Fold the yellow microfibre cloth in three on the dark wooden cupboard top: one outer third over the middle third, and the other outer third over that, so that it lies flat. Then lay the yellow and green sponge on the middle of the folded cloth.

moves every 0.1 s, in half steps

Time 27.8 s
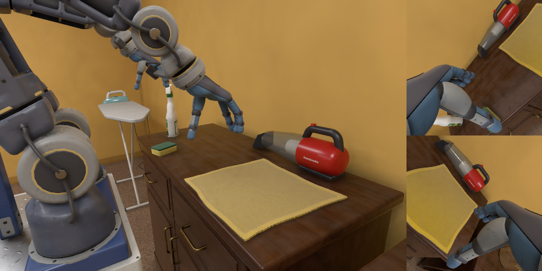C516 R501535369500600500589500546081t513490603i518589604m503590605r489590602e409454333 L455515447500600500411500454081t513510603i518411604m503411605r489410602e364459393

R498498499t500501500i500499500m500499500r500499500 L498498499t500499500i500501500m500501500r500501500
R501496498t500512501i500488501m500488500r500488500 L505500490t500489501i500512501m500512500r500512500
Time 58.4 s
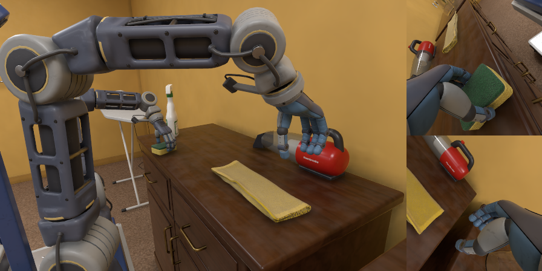C516 R539542354500600500589500546040t513513605i518566606m503566605r490566602e436501348 L451583493501600500429500570054t513492604i517426605m503426605r489428602e368530468

L498450499t500493500i500504500m500502500r500504500
L498446499t500493500m500503500
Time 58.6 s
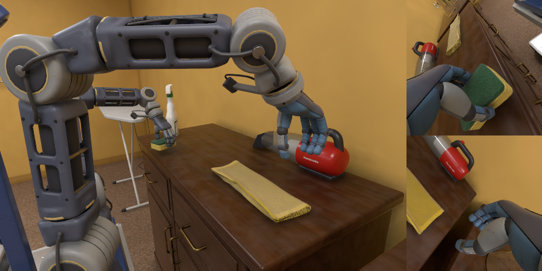C516 R539542354500600500589500546040t513513605i518566606m503566605r490566602e436501348 L451578493501600500429500570053t513492604i517427605m503426605r489429602e368528466

L499456498i500504500
Lt500493500r500504500
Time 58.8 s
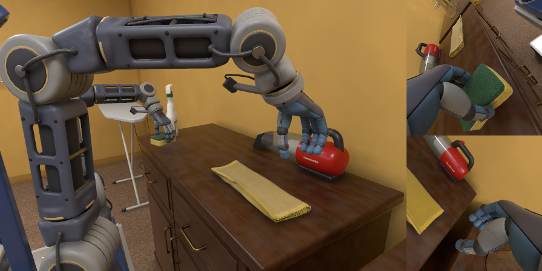C516 R539542354500600500589500546040t513513605i518566606m503566605r490566602e436501348 L451574493501600500429500570051t513491605i517428605m503427605r489429603e369527465

L498494499
Lt499495500
Lt499497500
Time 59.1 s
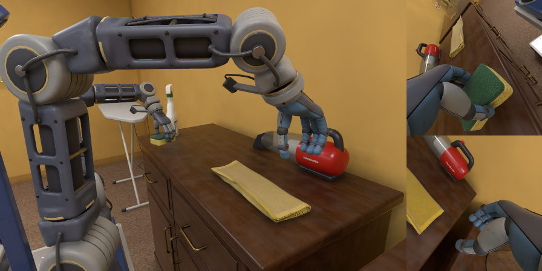C516 R539542354500600500589500546040t513513605i518566606m503566605r490566602e436501348 L451574493500600500429500570050t514491605i517428605m503427605r489430603e369527465

Li500502500
L507494489500496500500t499498500i500501500m500501500
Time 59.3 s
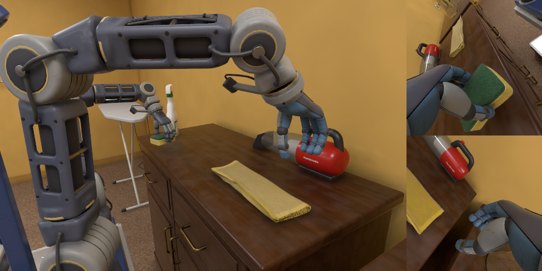C516 R539542354500600500589500546040t513513605i518566606m503566605r490566602e436501348 L451574493501600500429500570051t513492605i517428605m503427605r489430603e369527465

L522484475500490500500t499497500
L538476453500482500500t499494500i500503501
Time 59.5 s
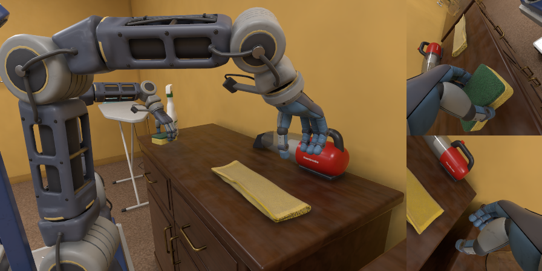C516 R539542354500600500589500546040t513513605i518566606m503566605r490566602e436501348 L454572489500600500425500567052t513492605i517427605m503427605r489430603e370525464

L556472435500474500500t500492499i500504500m500502499e522452448
L565472424500470500500m500502500
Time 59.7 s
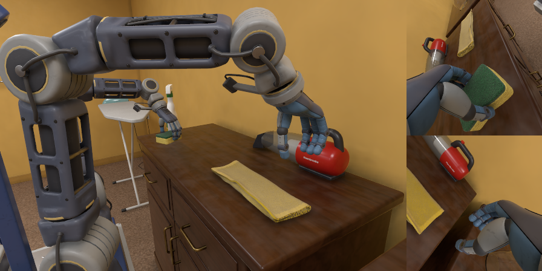C516 R539542354500600500589500546040t513513605i518566606m503566605r490566602e436501348 L461569482500600500419500559050t513491605i517428605m503428605r489430603e372520458

L568476419500470500500t500492499
L570482419500470500500
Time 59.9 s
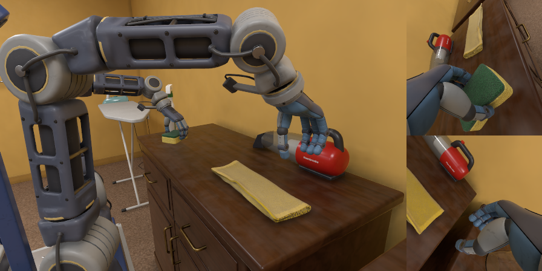C516 R539542354500600500589500546040t513513605i518566606m503566605r490566602e436501348 L468567473500600500413500549049t514490604i517429605m503428605r489430603e375515452

L572486418500468500500t499495500r500503499
L572490418499468498500t499496500i500502500r500504499
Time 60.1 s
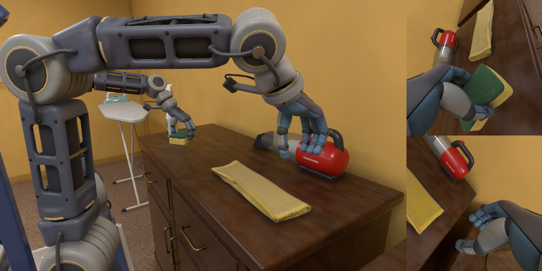C516 R539542354500600500589500546040t513513605i518566606m503566605r490566602e436501348 L474566467500600500409499541049t514490604i517429605m503428605r489431603e380510444

L570492419499468498500t499497500
L570492419500468500500t499497500i500501500
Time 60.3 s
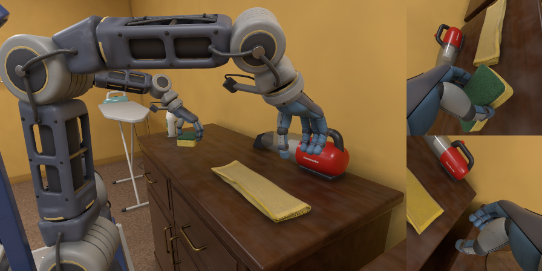C516 R539542354500600500589500546040t513513605i518566606m503566605r490566602e436501348 L484565456500600500404500527050t513491604i517429605m503428605r489432602e384506437

L570494419500468500500
L570496419499468498500t499497500
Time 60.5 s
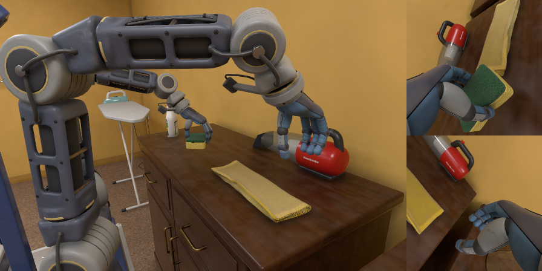C516 R539542354500600500589500546040t513513605i518566606m503566605r490566602e436501348 L491564448500600500401500515051t513492605i517428605m503428605r489432602e390503429

L570498419499468498500
L572498418500468500500
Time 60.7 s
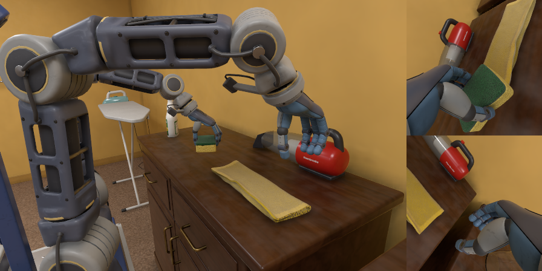C516 R539542354500600500589500546040t513513605i518566606m503566605r490566602e436501348 L499564439500600500400500503052t513492605i517428605m503428605r489432602e395502422

L572498418500468500500
L570500419499468498500
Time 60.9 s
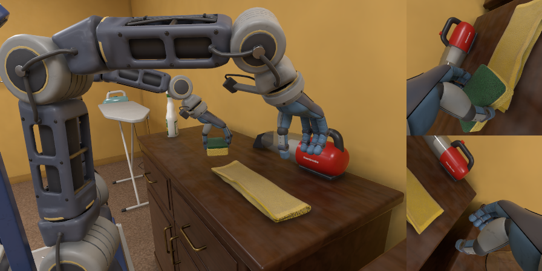C516 R539542354500600500589500546040t513513605i518566606m503566605r490566602e436501348 L505565432499600500400499495052t513493605i517428605m503428605r489432602e402501416

L570502419499468498500
L572504418499468498500
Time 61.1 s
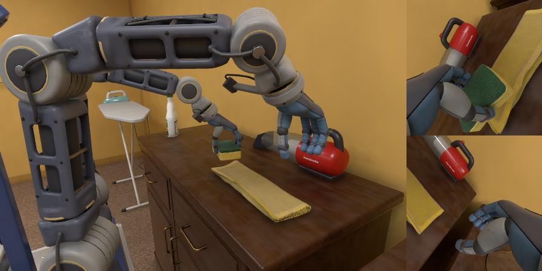C516 R539542354500600500589500546040t513513605i518566606m503566605r490566602e436501348 L515565422500600500402500480052t513493605i517428605m503428605r489432602e408501412

L570508419500468500500
L563518425500470500500
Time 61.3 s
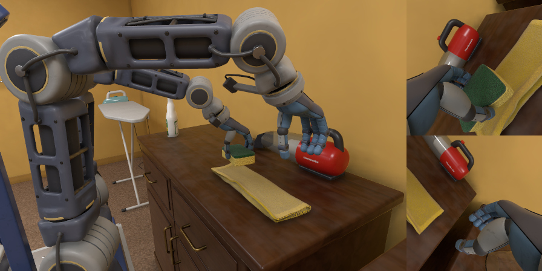C516 R539542354500600500589500546040t513513605i518566606m503566605r490566602e436501348 L522566413499600501405500469052t513493605i517428605m503428605r489432602e415502406

L554532436499474498500e563520439
L537546456499482498500
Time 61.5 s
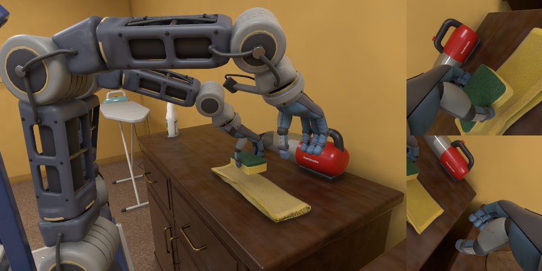C516 R539542354500600500589500546040t513513605i518566606m503566605r490566602e436501348 L528571407500600500408500461052t513493605i517428605m503428605r489432602e422504400

L517556478
L501554498
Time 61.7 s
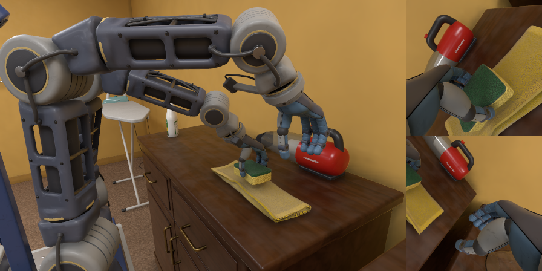C516 R539542354500600500589500546040t513513605i518566606m503566605r490566602e436501348 L529576405500600500409500459052t513493605i517428605m503428605r489432602e426506396

L498540501
L498522501
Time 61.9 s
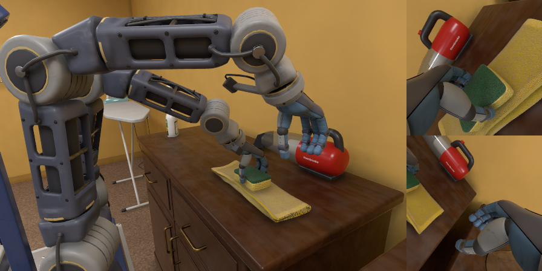C516 R539542354500600500589500546040t513513605i518566606m503566605r490566602e436501348 L529581405500600500409500459052t513493605i517428605m503428605r489432602e428506395

L498508501
hold
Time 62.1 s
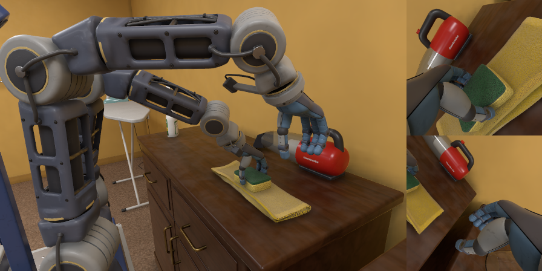C516 R539542354500600500589500546040t513513605i518566606m503566605r490566602e436501348 L529582405500600500409500459052t513493605i517428605m503428605r489432602e428506395

hold
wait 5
L498496501t500497500i500500501m500499500r501500501
